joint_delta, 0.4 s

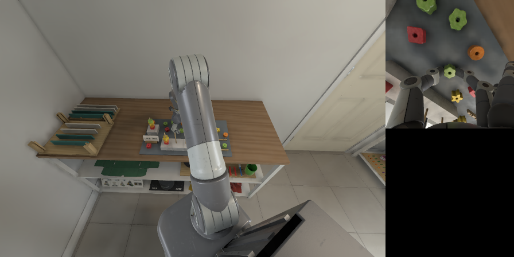R joints 17 39 -2 101 -11 47 49, 591 -174 34, 0 0 -100, 17 -99 0, 23, tips 0 -24 175, 30 124 158, 0 22 178, -30 120 161. Torso joints 702. Base. Head -33 49. Camera 5 114 788, 55 -36 -75, -55 -84 0

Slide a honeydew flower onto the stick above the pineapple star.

R499478499499492527485483t500507498i500487510m500490497r500490508 B500500500 E500500
